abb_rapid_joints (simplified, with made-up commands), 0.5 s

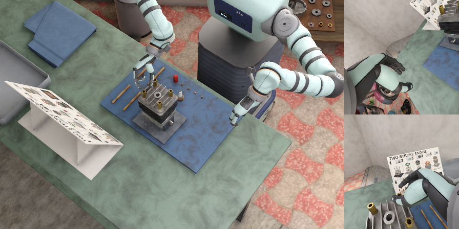R joints 131 54 -106 106 -143 67 -42, 629 -43 273, 50 58 -64, 76 -65 0, 14, tips 13 21 104, 13 58 105, 5 37 62. L joints 77 82 -30 105 116 -105 64, 538 306 286, 0 0 -100, -99 17 0, 34, tips 13 -16 104, 17 -63 105, 4 -63 105. Torso joints 181. Base. Camera 1276 623 1719, -37 -31 -87, -62 79 -2
T_ROB_R: MoveAbsJ [131.5,54.0,-105.6,105.8,-143.3,67.4,-41.7], v10, fine, tool0;
T_ROB_R: g_MoveTo 14.0;
T_ROB_R: Set_thumb [13.0,20.9,104.0];
T_ROB_R: Set_index [12.9,58.3,104.8];
T_ROB_R: Set_middle [5.4,36.7,62.1];
T_ROB_L: MoveAbsJ [77.5,82.2,-29.6,104.7,116.4,-105.4,64.4], v10, fine, tool0;
T_ROB_L: g_MoveTo 34.2;
T_ROB_L: Set_thumb [12.9,-16.0,104.0];
T_ROB_L: Set_index [17.5,-63.0,105.4];
T_ROB_L: Set_middle [3.6,-62.6,105.1];
Set_torso [180.9];
Set_base [0.0,0.0,0.0];

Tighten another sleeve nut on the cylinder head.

T_ROB_R: MoveAbsJ [123.4,60.8,-101.7,101.1,-130.2,39.6,-59.3], v80, fine, tool0;
T_ROB_R: Set_thumb [13.2,20.2,104.0];
T_ROB_R: Set_index [12.5,58.5,104.8];
T_ROB_R: Set_middle [5.4,36.7,61.5];
T_ROB_L: g_MoveTo 34.1;
T_ROB_L: Set_thumb [12.8,-15.7,104.0];
T_ROB_L: Set_index [17.4,-63.0,105.0];
T_ROB_L: Set_middle [3.6,-61.8,105.1];
Set_base [0.1,-0.1,0.0];
